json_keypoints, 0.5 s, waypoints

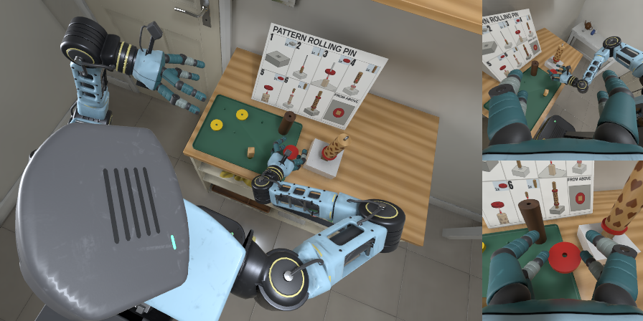R 470 -197 110, 90 -18 -39, -18 -98 3, 66, tips 19 -41 131, 19 41 131, -19 37 132, -19 -30 132. L 373 85 429, 30 -84 -44, -80 -47 36, 112, tips 19 66 131, 19 -66 131, -19 -66 131, -19 66 131. Base. Camera 98 -128 894, 31 9 -95, 41 -91 4
{"right": {"points": [362.0, -175.2, 157.2, 478.2, -154.2, 109.3, 462.5, -239.0, 111.7], "thumb": [18.6, -41.2, 131.0], "index": [18.6, 41.2, 130.8], "middle": [-18.6, 36.5, 131.9], "ring": [-18.6, -30.0, 131.9]}, "left": {"points": [336.9, 186.7, 482.1, 320.0, 54.2, 452.6, 425.9, 116.6, 405.3], "thumb": [18.6, 66.1, 131.0], "index": [18.6, -66.2, 131.0], "middle": [-18.6, -66.2, 131.0], "ring": [-18.6, 66.1, 131.0]}, "base": [0.0, 0.0, 0.000]}

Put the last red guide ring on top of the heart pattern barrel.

{"right": {"points": [416.9, -224.9, 303.9, 534.0, -241.5, 256.4, 492.1, -316.2, 256.4], "thumb": [18.6, -41.3, 131.0], "index": [18.6, 40.7, 130.8], "middle": [-18.6, 23.9, 130.3], "ring": [-18.6, -15.7, 128.9]}, "left": {"points": [337.0, 186.6, 482.1, 320.2, 54.1, 452.5, 426.1, 116.6, 405.4]}, "base": [-0.1, 0.0, 0.000]}
